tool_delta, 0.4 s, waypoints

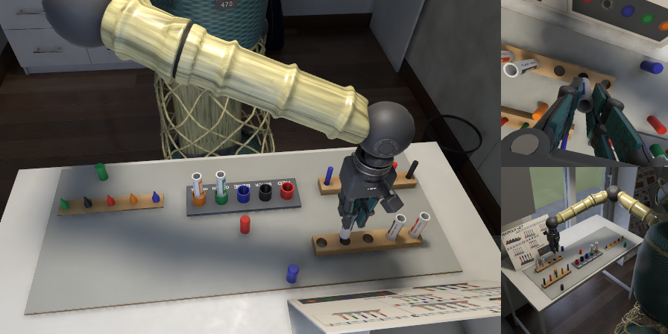R 218 652 444, 0 100 0, -99 0 -12, 17. Camera 781, 2 76 65, 100 -2 0

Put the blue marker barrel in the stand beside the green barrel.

R419618479500500500493
